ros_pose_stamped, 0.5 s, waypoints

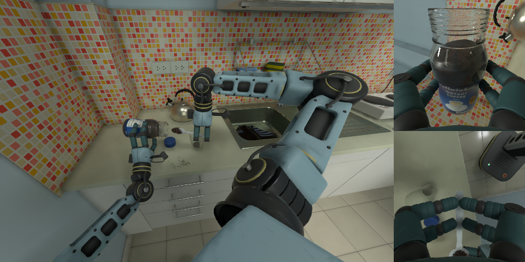R 319 -402 168, 0 0 -100, -51 86 0, 0, tips 19 -8 108, 19 8 107, -19 11 109, -19 -11 108. L 513 -284 189, 62 -67 41, 17 -39 -90, 71, tips 19 43 131, 19 -44 131, -19 -40 131, -19 39 131. Camera 104 -73 511, 46 -63 -62, -81 -59 0
right_pose: {position: {x: 0.3193, y: -0.4025, z: 0.1676}, orientation: {x: 0.267, y: -0.964, z: 0.000, w: 0.000}}
right_gripper: {position: 0.0000}
right_thumb: {thumb_x: 0.0186, thumb_y: -0.0080, thumb_z: 0.1079}
right_index: {index_x: 0.0186, index_y: 0.0077, index_z: 0.1065}
right_middle: {middle_x: -0.0186, middle_y: 0.0112, middle_z: 0.1086}
right_ring: {ring_x: -0.0186, ring_y: -0.0112, ring_z: 0.1081}
left_pose: {position: {x: 0.5127, y: -0.2840, z: 0.1888}, orientation: {x: -0.233, y: 0.491, z: -0.802, w: 0.249}}
left_gripper: {position: 0.0705}
left_thumb: {thumb_x: 0.0186, thumb_y: 0.0426, thumb_z: 0.1306}
left_index: {index_x: 0.0186, index_y: -0.0442, index_z: 0.1310}
left_middle: {middle_x: -0.0186, middle_y: -0.0399, middle_z: 0.1311}
left_ring: {ring_x: -0.0186, ring_y: 0.0390, ring_z: 0.1309}

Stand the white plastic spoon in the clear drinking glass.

right_pose: {position: {x: 0.3188, y: -0.4024, z: 0.1652}, orientation: {x: 0.267, y: -0.964, z: -0.002, w: -0.003}}
right_thumb: {thumb_x: 0.0186, thumb_y: -0.0079, thumb_z: 0.1078}
right_index: {index_x: 0.0186, index_y: 0.0075, index_z: 0.1064}
right_middle: {middle_x: -0.0186, middle_y: 0.0079, middle_z: 0.1070}
right_ring: {ring_x: -0.0186, ring_y: -0.0072, ring_z: 0.1053}
left_pose: {position: {x: 0.5312, y: -0.2733, z: 0.1908}, orientation: {x: -0.232, y: 0.490, z: -0.802, w: 0.250}}
left_gripper: {position: 0.0560}
left_thumb: {thumb_x: 0.0186, thumb_y: 0.0027, thumb_z: 0.1197}
left_index: {index_x: 0.0186, index_y: 0.0148, index_z: 0.1070}
left_middle: {middle_x: -0.0186, middle_y: 0.0162, middle_z: 0.1051}
left_ring: {ring_x: -0.0186, ring_y: -0.0158, ring_z: 0.1050}
